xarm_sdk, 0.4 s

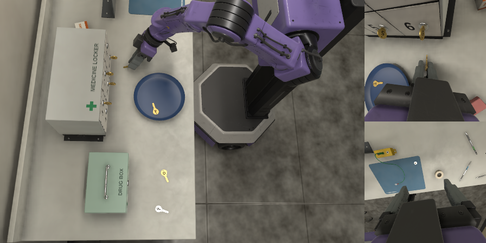R 507 -428 236, 0 0 -100, 0 -100 0, 94. L 553 112 22, 52 31 -79, -3 -93 -38, 12. Camera 503 653 1090, -11 -29 -95, -99 3 10
right.set_servo_cartesian([506.9, -428.1, 235.5, -180.0, 0.0, 0.0])
right.set_gripper_position(850)
left.set_servo_cartesian([553.1, 112.1, 22.3, -154.6, -28.5, -14.4])
left.set_gripper_position(112)

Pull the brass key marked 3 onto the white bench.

left.set_servo_cartesian([553.6, 112.7, 33.5, -154.6, -28.6, -14.3])
left.set_gripper_position(293)
